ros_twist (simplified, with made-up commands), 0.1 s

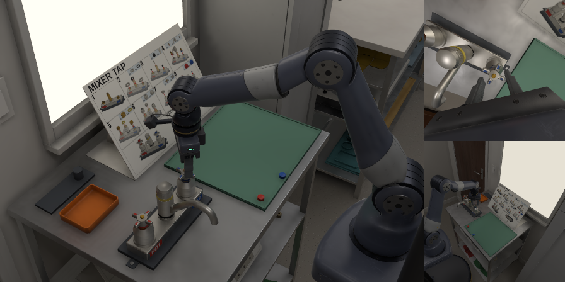R 523 212 987, 1 0 -100, 79 -62 1, 46. Base. Camera -145 929 1917, 48 -59 -65, -77 -64 1

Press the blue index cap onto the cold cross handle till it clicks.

twist: {linear: {x: -0.098, y: -0.170, z: 0.028}, angular: {x: 0.00, y: 0.00, z: -0.77}}
gripper: {position: 0.035}
cmd_vel: {linear: {x: 0.000, y: 0.000}, angular: {z: 0.00}}
